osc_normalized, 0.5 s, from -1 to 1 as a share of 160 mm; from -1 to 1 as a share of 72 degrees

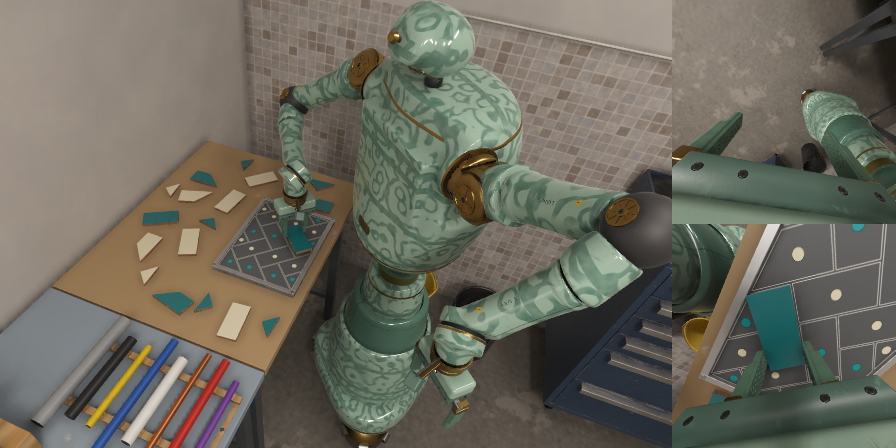R 264 -196 843, 0 -1 -100, 100 4 0, 49. L 212 441 997, 0 0 -100, -1 -100 0, 110. Base. Camera 599 713 1808, -33 -64 -69, -92 39 8

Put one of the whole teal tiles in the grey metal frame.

[0.003, 0.013, -0.055, 0.000, 0.000, 0.000, 0.29, 0.000, 0.000, 0.000, 0.000, 0.000, 0.000, -1.00, 0.000, 0.000, 0.000]
